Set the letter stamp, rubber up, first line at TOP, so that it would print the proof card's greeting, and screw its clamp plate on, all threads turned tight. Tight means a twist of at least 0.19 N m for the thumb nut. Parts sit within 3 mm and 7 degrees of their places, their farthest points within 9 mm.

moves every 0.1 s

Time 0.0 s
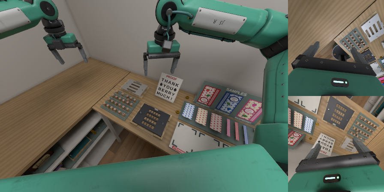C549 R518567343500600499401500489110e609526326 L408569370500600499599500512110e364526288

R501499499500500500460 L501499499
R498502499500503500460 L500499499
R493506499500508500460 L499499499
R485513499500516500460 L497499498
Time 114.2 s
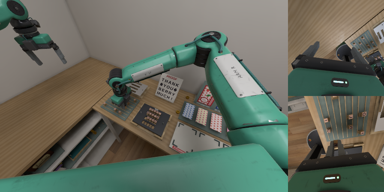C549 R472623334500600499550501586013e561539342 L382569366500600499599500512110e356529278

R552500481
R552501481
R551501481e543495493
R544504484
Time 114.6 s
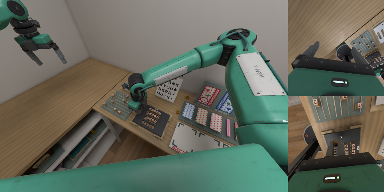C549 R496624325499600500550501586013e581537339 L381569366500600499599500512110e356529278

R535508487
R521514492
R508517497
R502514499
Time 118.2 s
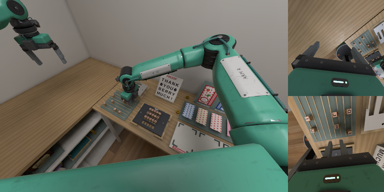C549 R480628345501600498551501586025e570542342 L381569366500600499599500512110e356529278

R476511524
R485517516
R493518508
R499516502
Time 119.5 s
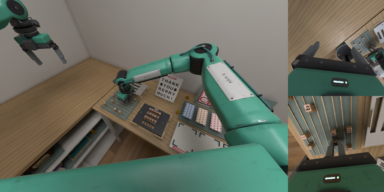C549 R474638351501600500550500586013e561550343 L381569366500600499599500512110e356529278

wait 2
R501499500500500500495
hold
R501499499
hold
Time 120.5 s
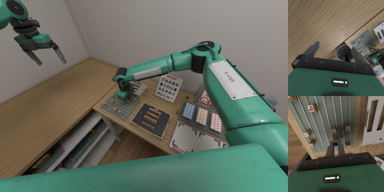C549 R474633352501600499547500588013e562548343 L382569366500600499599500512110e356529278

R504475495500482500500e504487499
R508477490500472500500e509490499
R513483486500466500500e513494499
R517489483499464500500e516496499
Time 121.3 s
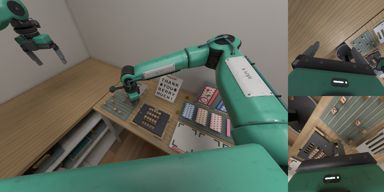C549 R485624339500600500453500588013e574542341 L381569366500600499599500512110e356529278

R518500481499463500500
R518500481500463500500
R518499481500464500500
R518499480500464500500
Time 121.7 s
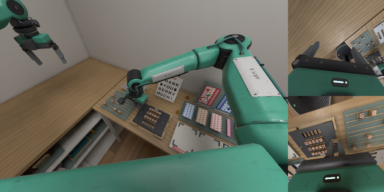C549 R492623331500600500413500550013e581541340 L381569366500600499599500512110e356529278

R518499480500464500500
R518500480499464500500e513498497
R518500481499463500500
R518499481500463500500
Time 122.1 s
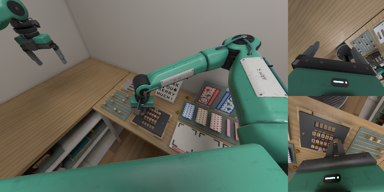C549 R500624323499600499400499496013e587541339 L381569366500600499599500512110e356529278

R519500480500464500500
R519500480500464499500
R518500481500463499500e512498497
R517500481500463500500e511497496
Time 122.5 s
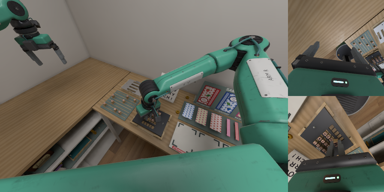C549 R507624315500600499417500444013e593541337 L381569366500600499599500512110e356529278

R517503481500464500500e511500496
R517506481500465500500e511503497
R514510486499473500500
R508515492499487500500
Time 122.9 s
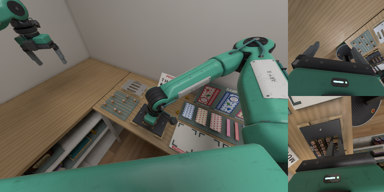C549 R513627308500600498449499414013e597542336 L381569366500600499599500512110e356529278

R503515497
R500511499
R500507499
R501502499501500500500
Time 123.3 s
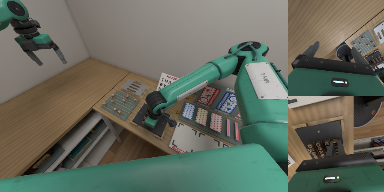C549 R513632308500600498450499414013e597546337 L381569366500600499599500512110e356529278

hold
hold
hold
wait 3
R501502500
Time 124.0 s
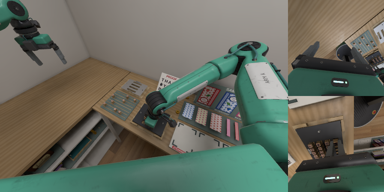C549 R513632308500600499450499414013e596546337 L381569366500600499599500512110e356529278

R501504500
R501504499
R501503499
R501504499
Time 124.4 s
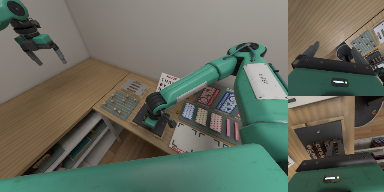C549 R513634308500600499450499414013e596547337 L381569366500600499599500512110e356529278

R501506499
hold
hold
R501500499500501500510
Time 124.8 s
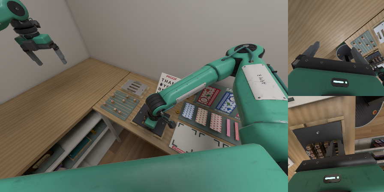C549 R513635308500600499450499414013e596548337 L381569366500600499599500512110e356529278

R501500499500501500508
hold
hold
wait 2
R500493499500500500504
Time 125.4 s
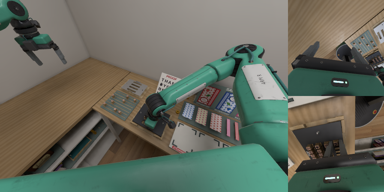C549 R514635308500600499449499414021e596548337 L381569366500600499599500512110e356529278

R499487500
R491483505
R480483510
R467488516e472491508
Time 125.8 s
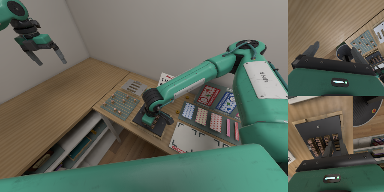C549 R509629311500600499449499414025e593544338 L381569366500600499599500512110e356529278

R458494521e462496509
R454498523e460502509
R454499523e460504507
R455499523
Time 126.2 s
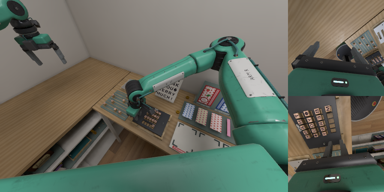C549 R490627320501600498449499414025e576543341 L381569366500600499599500512110e356529278

R455499522
R455499522
R455499523
R455499523
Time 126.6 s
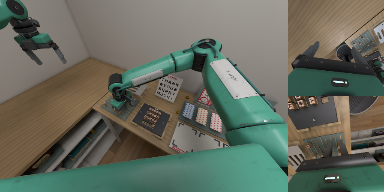C549 R470627331501600498449499414025e558546342 L381569366500600499599500512110e356529278

R455499523
R455499523
R455499523
R456500523
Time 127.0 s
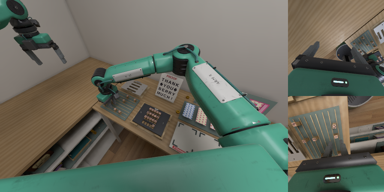C549 R449627341501600498449499414025e540550340 L382569366500600499599500512110e356529278

R458503522
R466510518
R476516513
R489518507
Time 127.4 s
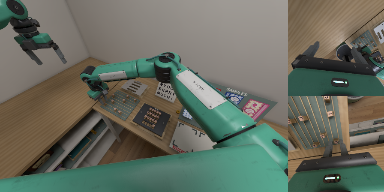C549 R434631349501600498449499414025e524556335 L382569366500600499599500512110e357529278

R498517502
R501513500
R501508499
R501503499
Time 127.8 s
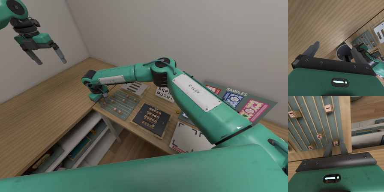C549 R433637350500600499449499414025e522560334 L382569366500600499599500512110e356529278

hold
hold
hold
R502499499
R502499499500499500484
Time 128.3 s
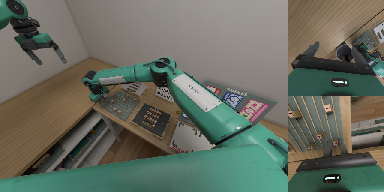C549 R433638350500600499449499414021e523560334 L382569366500600499599500512110e356529278

R501499499
hold
hold
R501499499500500500495
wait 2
R502493499
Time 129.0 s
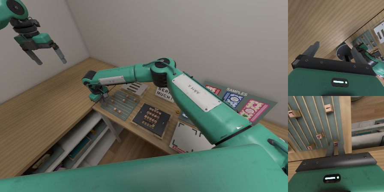C549 R433638350501600499450499414013e522560334 L382569366500600499599500512110e356529278

R502485499
R504474498
R508467495e508479503
R522471488
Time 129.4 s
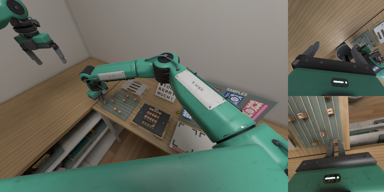C549 R434630349500600499450499414013e525553335 L382569366500600499599500512110e357529278

R537480481
R546490477
R548497476
R548500475
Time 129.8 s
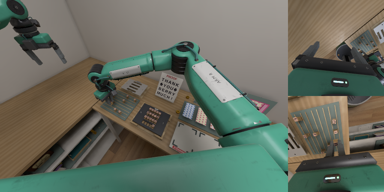C549 R449623342500600499450500414013e543547340 L382569366500600499599500512110e356529278

R548500475
R548500475
R548500475e540493502
R548500475e540493500
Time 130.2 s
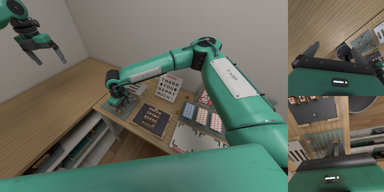C549 R472623330500600499450499414013e561543342 L382569366500600499599500512110e356529278

R548500475e539494498
R548501475
R548500476
R548501476500501500500
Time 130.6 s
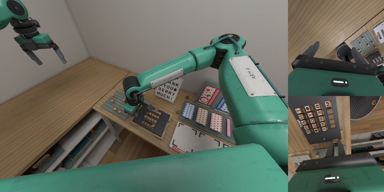C549 R492623319500600499450499414013e579541341 L381569366500600499599500512110e356529278

R546502476
R539505479
R530509484
R517514491
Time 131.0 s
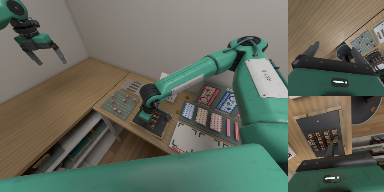C549 R508625311500600499449499414013e593542337 L381569366500600499599500512110e356529278

R506516497e502508501
R501513499
R500508499
R501504499
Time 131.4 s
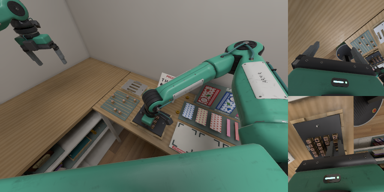C549 R510631310500600499449499414013e593546338 L381569366500600499599500512110e356529278

hold
hold
hold
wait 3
R501501499
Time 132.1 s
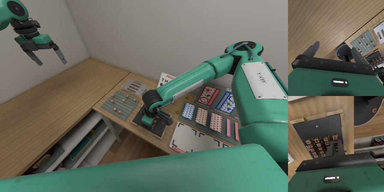C549 R510632310500600499449499414013e593546338 L381569366500600499599500512110e356529278

R501503499
R501504499
R501503499
R501504499
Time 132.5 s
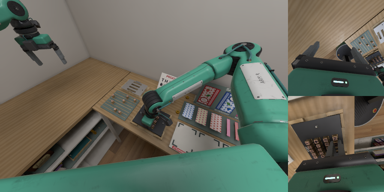C549 R510633310500600499449499414013e593547338 L381569366500600499599500512110e356529278

R501506499
hold
hold
hold
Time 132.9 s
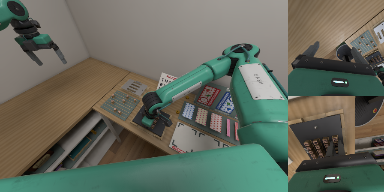C549 R510635310500600499449499414013e593548338 L381569366500600499599500512110e356529278

R501500499500500501510
R500500500500500500508
hold
R501499499
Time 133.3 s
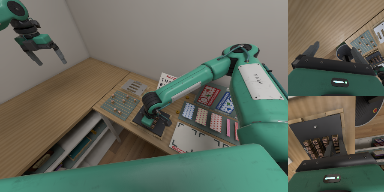C549 R510635310500600499449499414021e593548338 L381569366500600499599500512110e356529278

hold
hold
hold
hold
R501494499500500501504
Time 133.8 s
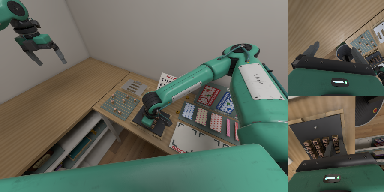C549 R510635310500600499449499414021e593548338 L381569366500600499599500512110e356529278

R499487500500502501500
R492483503500511500500
R482483508500522500500
R473488512500530500500e478495506
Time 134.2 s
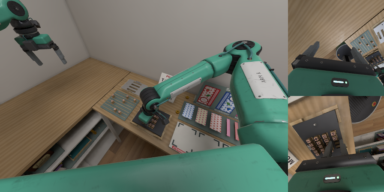C549 R506629312500600499435499424025e591545339 L381569366500600499599500512110e356529278

R468494515500534500500e472498507
R466498516500535500500
R466499516500535500500
R466499516501535500500
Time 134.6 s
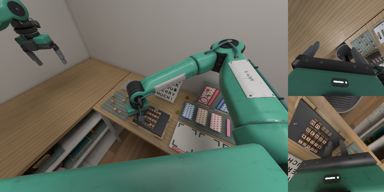C549 R491627319500600498406500466025e578546341 L381570366500600499599500512110e356529278

R466499516501535500500
R465499517500535500500
R465499517500536501500e468502501
R466501516501536501500
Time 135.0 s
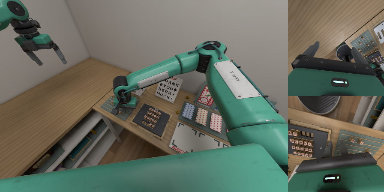C549 R476627327501600498402501519025e564547343 L381569366500600499599500512110e356529278

R468503515501535500500
R472509513500532500500
R479516510500527501500
R489519506501516501500
